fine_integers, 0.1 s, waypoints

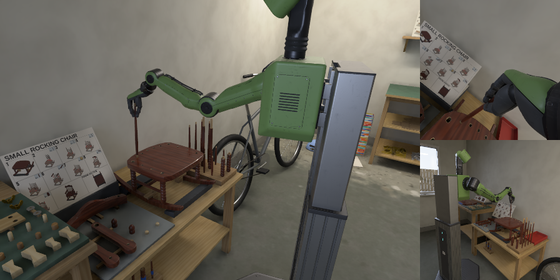R 757 -231 400, 6 -1 -100, 99 -16 6, 0, tips 16 37 125, 24 51 125, 7 54 125, -10 41 59. Base. Camera 17 917 838, 27 -88 -39, -95 -31 3
75671,-23060,40015,23517,20075,582,27,1574,3721,12462,2424,5064,12510,651,5433,12529,-996,4138,5882,0,0,0

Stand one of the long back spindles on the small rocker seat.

76456,-23058,38403,23590,20317,302,0,1622,4282,12312,2353,4857,12433,623,5037,12335,-994,4141,5874,-9,0,5
